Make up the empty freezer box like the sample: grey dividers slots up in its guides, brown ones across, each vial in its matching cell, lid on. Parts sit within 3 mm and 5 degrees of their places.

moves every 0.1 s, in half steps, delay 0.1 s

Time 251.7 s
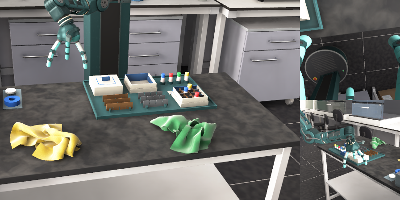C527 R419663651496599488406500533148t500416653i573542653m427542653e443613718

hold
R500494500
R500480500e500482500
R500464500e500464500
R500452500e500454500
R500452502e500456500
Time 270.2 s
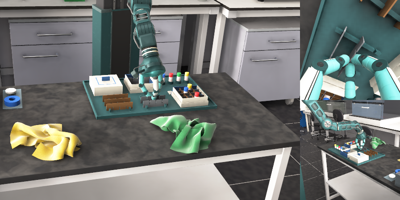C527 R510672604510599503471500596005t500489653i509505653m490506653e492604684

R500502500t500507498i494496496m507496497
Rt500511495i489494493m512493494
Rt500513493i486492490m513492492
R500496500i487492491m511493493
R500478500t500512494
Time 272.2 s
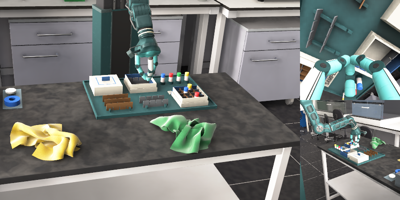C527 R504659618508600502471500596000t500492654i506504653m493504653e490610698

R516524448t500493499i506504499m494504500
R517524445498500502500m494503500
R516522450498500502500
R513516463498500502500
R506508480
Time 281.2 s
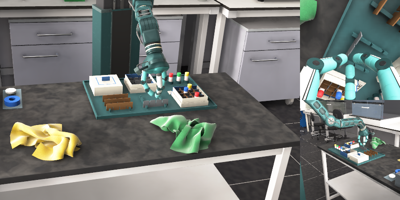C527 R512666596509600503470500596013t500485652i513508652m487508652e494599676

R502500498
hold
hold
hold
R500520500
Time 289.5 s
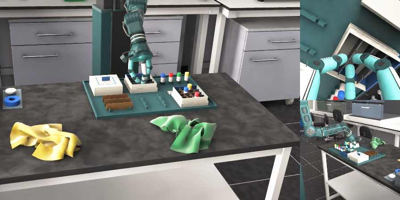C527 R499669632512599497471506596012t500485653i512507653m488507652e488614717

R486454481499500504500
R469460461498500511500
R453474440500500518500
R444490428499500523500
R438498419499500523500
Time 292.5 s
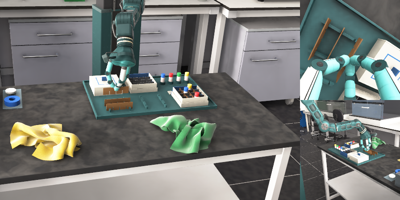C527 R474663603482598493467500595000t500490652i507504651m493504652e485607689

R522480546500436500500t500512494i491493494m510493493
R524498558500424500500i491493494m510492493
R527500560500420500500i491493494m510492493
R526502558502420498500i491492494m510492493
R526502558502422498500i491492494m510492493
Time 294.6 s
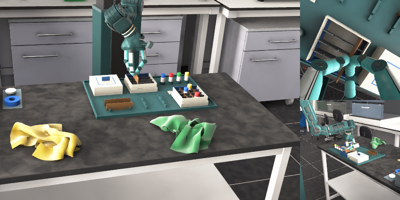C527 R490664635509598483405503470000t500490652i507504651m493504652e483612704

R500518500i493491495m508491494
R500518500i493491495m508491494
R500516500500498500500i493491494m508491494
R500510500i493491494m508491494
R500504500i493491494m508491494
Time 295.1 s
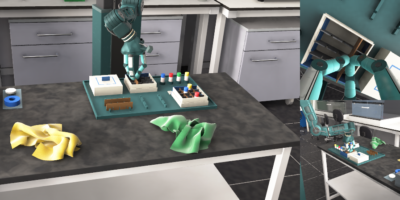C527 R490668636509598483405503469000t500490652i507504651m493504652e483612704

Ri494491495m507491494
Ri494491495m507491494
Rt500510495i495493496m506493496
Rt500503499i498498499m502497499
Rt500499500i501500500m499500500
Rt500499500i501501500m499501500
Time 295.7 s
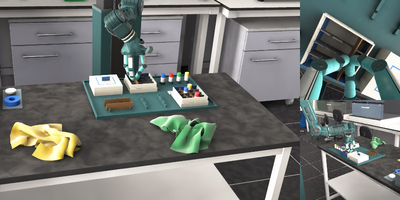C527 R490668636509598483405503469002t500489653i508504652m492504652e483612704

Rt500499499i502501499m498501499
Rt500498500i502501500m498501500
Rt500496499i504502500m496502500
hold
Rm497502500
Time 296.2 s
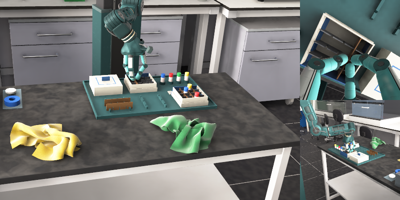C527 R490668636509598483405503469010t500485652i511506651m489506652e483612704

Ri502501501
Rm498501501
hold
Ri501501501
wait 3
R500498500
R500486500
R500474498500504500500t500501501
R495466485502518500500t500502499i495497498m504497498
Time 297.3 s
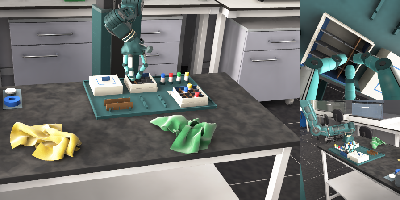C527 R490667636509598483405503469015t500484652i513508653m486508653e483612704

R491466467502534500500t500501500i499500500m501500500
R485478448502554500500
R480492435502570502500
R477498431504576501500
R479500429502578500500
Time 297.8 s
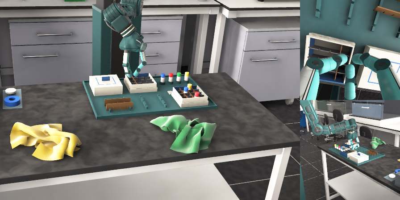C527 R486661624501599483401503512012t500485652i512507653m488507652e483611699

R479500429502578500500
R479500429502578502500
R479498427500578502500
R479500427500576502500
R479502429502576502500
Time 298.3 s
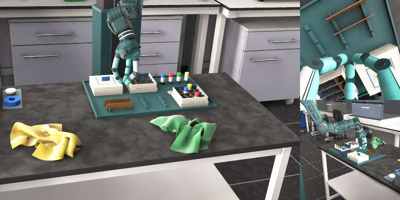C527 R480661606491599489431502572013t500485652i512507653m487507652e483607689

R480506433502574502500
R486518452500552502500
R490528473498528502500
R496522491498510502500
hold
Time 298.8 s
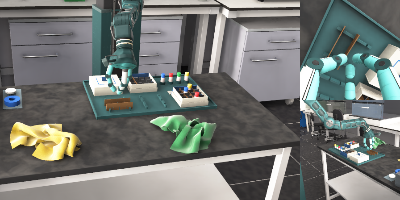C527 R476665594487599496470500595013t500485652i512507653m487507652e484601678

hold
R500500502500500500500
hold
R500504500
R498522500
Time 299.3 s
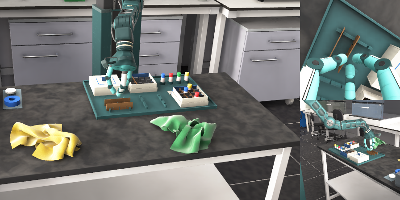C527 R477665594487599496471500596013t500485652i512507653m487507652e484601678

R498536500t500502500i497498500m502499500
R500534500t500504500i495497500m504498500
R500520498t500504500m504497500
R500510498t500504501i495497500m505497500
Rt500499501i499500500m505497500
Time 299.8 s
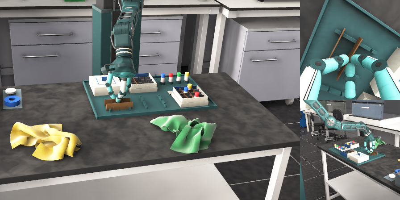C527 R476672594487599496470500596004t500488653i508505653m491505653e484600677

R500502502t500499500m505497500
Rt500505497i495497497m504498497
Rt500510496i489494494m508495494
Rt500513494i485491491m513493491
R500496500i486492491m513492491
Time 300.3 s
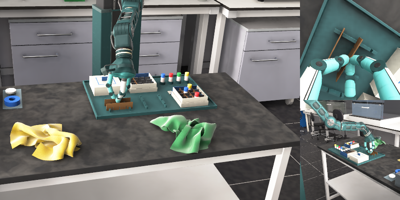C527 R476672594487599496470500596000t500490653i506504652m494504652e484600677

R500478500i486492491
R500456502
R504440507500494500500
R508440519500482500500
R519460541500458500500
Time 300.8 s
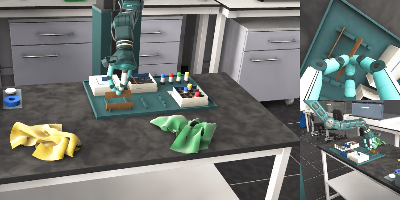C527 R477661595487599495465500594000t500490652i506504652m494504652e484602681

R527484562502436500500
R532498575502424500500
R532500577500422500500
R534502577500422500500
R534502577502420500500
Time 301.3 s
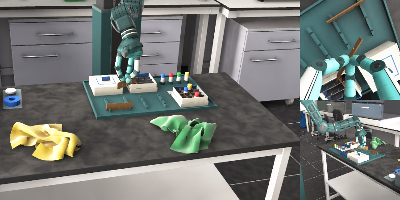C527 R485659613492599488417500555000t500490652i506504652m494504652e484609695

R532502575504420499500
R532502575502422500500
R534502575502422500500
R534502573502424500500
R526512558504440499500
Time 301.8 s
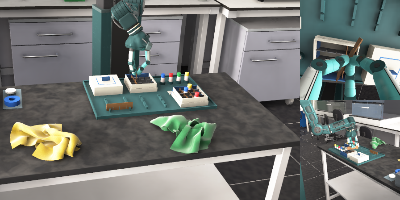C527 R494659632501599485401499490000t500490652i506504652m494504652e485612703

R518520539504460499500
R508518519502480500500
R501508506502492500500
R500502500
hold
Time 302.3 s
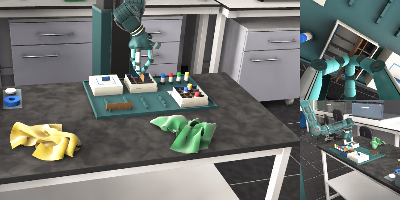C527 R496662637504599487404500471000t500490652i506504652m494504652e486612705

hold
R500502498499500496500
R500504498499498494500
R498510498499498494500
R500514500
R500518500
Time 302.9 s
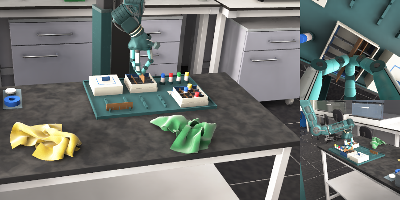C527 R496664637507599487405503470000t500490652i506504652m494504652e485612705

R500518500
R500518502
R500516500
R500512500
hold
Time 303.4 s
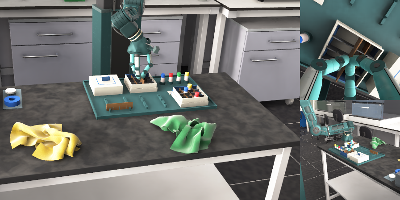C527 R496668637507599487405503470000t500490652i506504652m494504652e485612705

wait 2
Rt500506497i493496496m507496496
Rt500501500i499500500m501500500
Rt500499500i501500500m499500500
Rt500498500i501501500m499501500
Rt500498499i502501499m498501499
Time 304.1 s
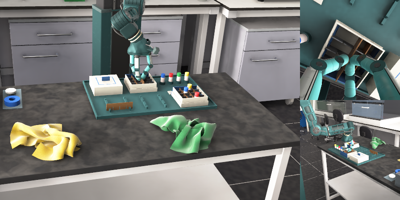C527 R496668637507599487405503470003t500487653i508504653m493504653e485612705

Rt500498499i502501499m497501499
Rt500495500i505503500m495503500
Rt500497500
Rt500499500m496502501
Ri502501500
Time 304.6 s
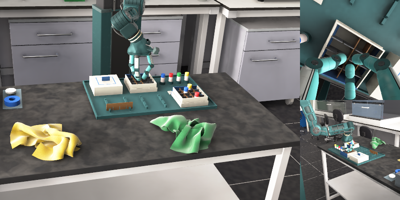C527 R496668637507599487405503470014t500483652i513507652m487507652e485612705

hold
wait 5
R500492500
R500480500
R498470490500510500500t500501500
R492464473502526500500
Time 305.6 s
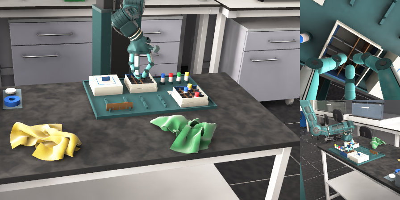C527 R496665637507599486404503472014t500484652i513508652m487508653e485612705

R485470448502544502500
R477484427500562502500
R474496415500574502500
R471500412500578500500
R473500412500578500500
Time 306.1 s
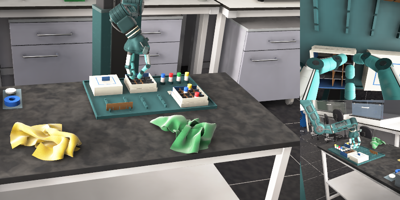C527 R491661621499599487402502519014t500485652i513508652m487508653e484610698

R471500412500578502500
R473500410498578502500
R471500410498578502500
R473502412498576502500
R472502414501576504500
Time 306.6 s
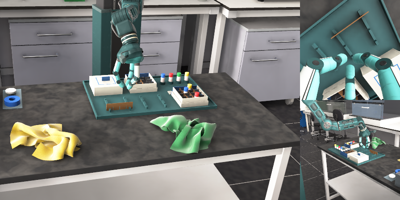C527 R482661596490599492442500581014t500485652i513508652m487508653e484602681

R477510427498564502500
R486524452498540502500
R494530479498518502500
hold
hold
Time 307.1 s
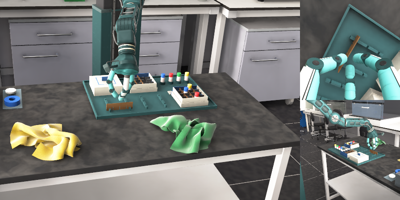C527 R479665585487599497471500596014t500485652i513508652m487508653e485593668

hold
hold
R500502500
hold
R500502500
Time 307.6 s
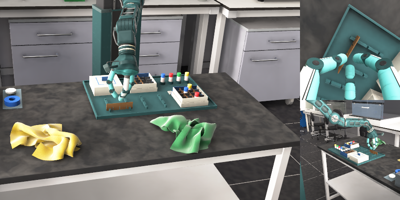C527 R479666585487599496471500596014t500485652i513508652m487508653e485594669

hold
hold
R500520500
R500538500t500503500i498499500m503499500
R500536500t500505500i496498500m504497500
R500520498t500505500
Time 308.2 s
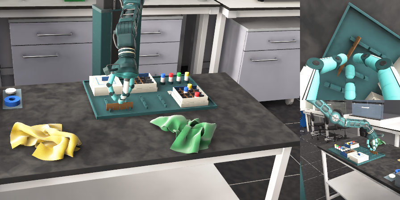C527 R479671585487599496471500596012t500486652i513507652m488507653e485591666

R500510500t500505500i496498500m505497500
Rt500501500i496498500m505497500
Ri500500499m505497500
Rt500504498i497498498m504498497
Rt500508496i493496495m508495494
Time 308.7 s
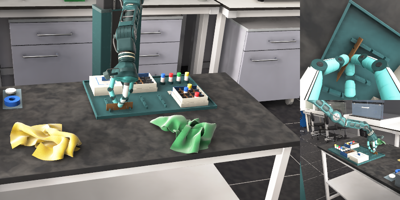C527 R479672585487599496471500596004t500489653i509505653m492505654e485591666

Rt500512494i488493493m512493491
R500496500t500512494i487493493m514492491
R500478500t500512494
R500458502
R504442509500494500500
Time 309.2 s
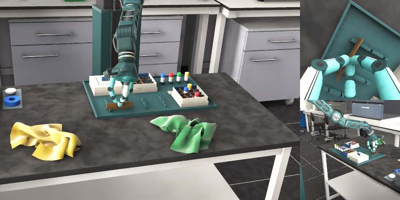C527 R479670585487599496470500596000t500490652i507504651m494504652e485593668

R509438523500482500500
R521458551500458500500
R530484577502436500500
R538498594502424500500
R540500596500420500500
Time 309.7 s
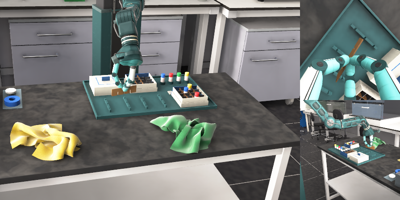C527 R484660597489599492441500581000t500490652i507504651m494504652e485604684

R540502596502420500500
R540502594502420500500
R540502592502420500500
R540502594502420500500
R540502594502422500500
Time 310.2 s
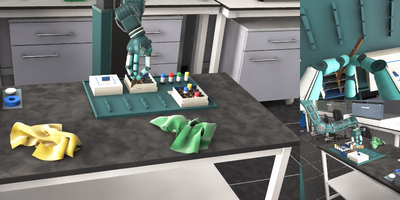C527 R493659619495599486404500530000t500490652i507504651m494504652e486610698

R537504590504424499500
R531512569504440499500
R520520545504460497500
R511518522502482498500
R504508507502494500500
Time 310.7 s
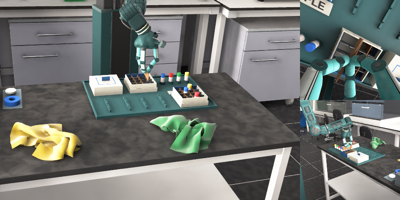C527 R502661638503599486403500474000t500490652i507504651m494504652e487613707

hold
hold
R498504498501498494500
R498506498502496489500
R498510498502498491500
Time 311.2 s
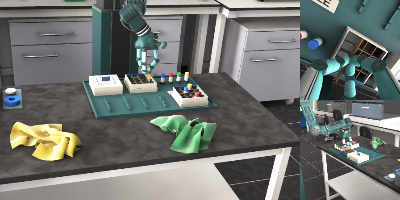C527 R502663639507599487405503470000t500490652i507504651m494504652e487613706

R500514500501500496500
R500518500
R500518502
R500518500
R500516500
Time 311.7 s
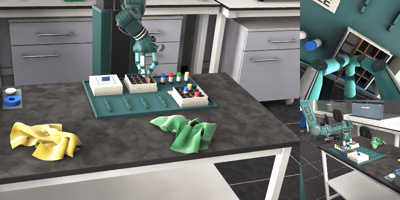C527 R502666639510599488405506470000t500490652i507504651m494504652e486613706

R500510500
hold
hold
R500500500
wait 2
Rt500508496i492495495m508495495
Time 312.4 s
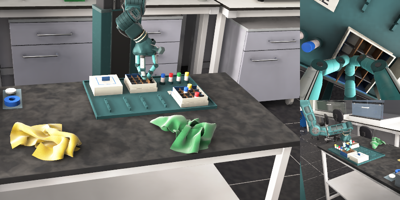C527 R502668639510599488405506470000t500490652i507504651m494504652e486613706

Rt500502499i498499499m502499499
Rt500499500i501500500m499500500
Rt500499500i501501500m499501500
Rt500499500i502501500m498501500
Rt500498500i502501500m498501500
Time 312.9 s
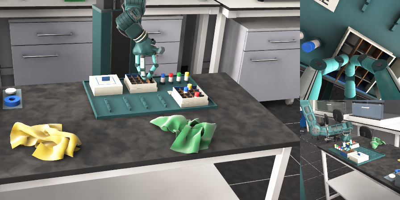C527 R502668639510599488405506470004t500488653i508505651m492505652e486613706

Rt500496499i505503500m494503500
Rt500495499i505503501
Rt500498500
hold
Rt500501500
hold
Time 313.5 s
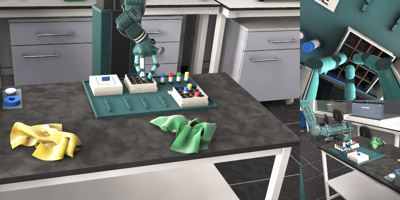C527 R502668639510599488405506470015t500484652i513508652m486508652e486613706

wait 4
R500496500
R500484500
R502472502500504500500t500496500i504502500m496502500
R513462505502514502500t500495500
R529464512507530503500
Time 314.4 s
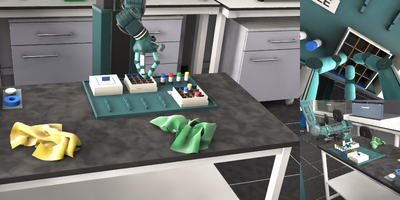C527 R503663640509599488404505474020t500481652i516509652m484509652e487613707

R547478519511548504500
R558492525513562503500
R563498526515568503500
R560502524513564503500
R547510519511550502500
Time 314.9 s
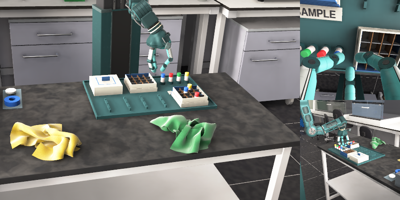C527 R516661645501600497403502525024t500479652i517510652m483510652e490614716

R529514512506534501500
R513510505
hold
R500500500500500500500
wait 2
R500514500
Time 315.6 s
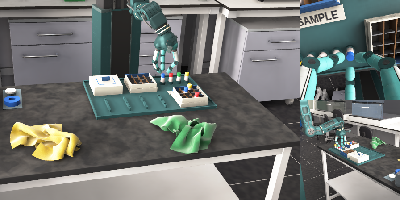C527 R520663647500600500408500540024t500479652i517510652m483510652e490614718

R498526500t500502500i498499500m502499500
R498526500t500505500i496498500m504498500
R500518500
Rt500505500i496498500m504498500
Rt500505500i496498500m504498500
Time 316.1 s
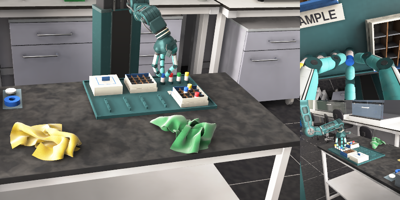C527 R520668647500600500408500539016t500484652i514508652m486508652e490615718

Rt500501500i499500500m501500500
Rt500503498i495497497m505497497
R500498500t500506497i491495495m509495495
R500482498t500509496i489494494m511494494
R500462498t500508496
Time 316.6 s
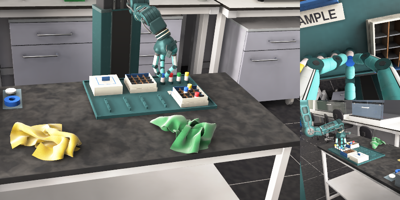C527 R520667647500600500408500539013t500485652i513507652m487508652e490615718

R500448500
R496444501
R480448494
R459458488
R433476481
